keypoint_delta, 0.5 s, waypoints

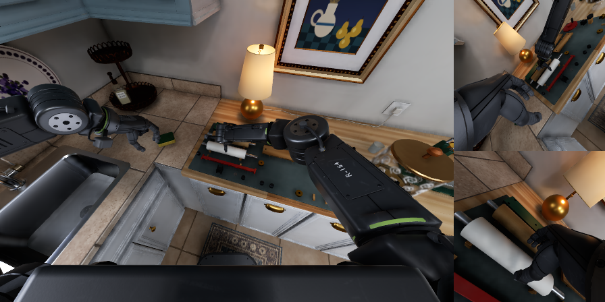R 7 589 497, 0 100 0, 30 0 95, 59, tips 12 3 104, 18 75 105, 4 75 106, -10 76 102, -23 77 91. L -235 347 298, 0 100 0, -57 0 -82, 33, tips 13 -16 105, 20 -62 105, 5 -63 105, -8 -34 55, -18 -33 50. Base. Head 0 52. Camera 664, 0 79 61, 100 0 0

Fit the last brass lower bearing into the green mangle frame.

R500538500497501497501500505t500500500i500500500m500500500r500500500l500500500 L500500500500500500500500500t500500500r500500500l501500500
